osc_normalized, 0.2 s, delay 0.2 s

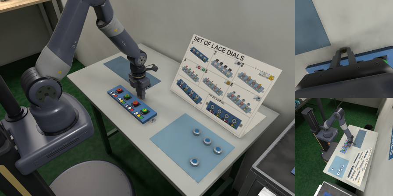R 458 -19 18, 0 1 -100, 1 -100 -1, 23. Base. Camera -6 -703 710, 45 61 -65, 77 -63 -6

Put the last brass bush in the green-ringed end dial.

[0.004, 0.002, -0.004, -0.001, 0.004, 0.001, 0.58, 0.000, 0.000, 0.000]
